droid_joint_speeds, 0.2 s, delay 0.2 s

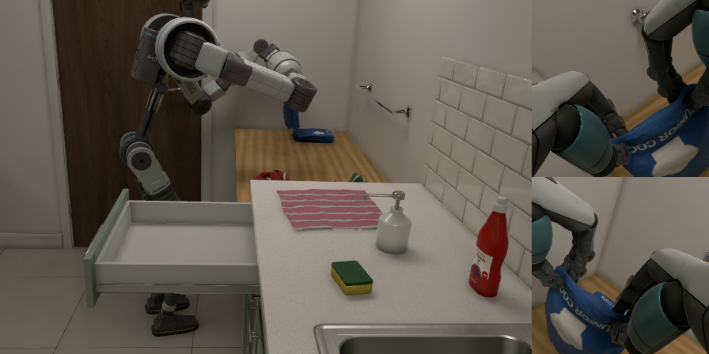R joints 87 11 -73 105 26 -89 85, 691 228 1077, 16 24 -96, 99 0 17, 6, tips 23 48 151, 29 73 154, 6 75 153. L joints 47 34 2 110 51 -88 -8, 724 340 1080, 16 -8 -98, -89 41 -18, 4, tips 23 -49 152, 30 -73 154, 6 -73 154. Torso joints 508. Base. Camera -420 -2109 1503, 37 87 -33, 93 -38 5

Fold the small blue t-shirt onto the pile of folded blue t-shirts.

[0.00, 0.00, 0.00, 0.01, 0.00, 0.00, 0.00, 1.00, 0.000, 0.000, 0.000, 0.000, 0.000, 0.000, 0.000, 0.000, 0.000, 0.00, 0.00, 0.00, 0.01, 0.00, 0.00, 0.00, 1.00, 0.000, 0.000, 0.000, 0.000, 0.000, 0.000, 0.000, 0.000, 0.000, 0.000, 0.000, 0.000, 0.00]
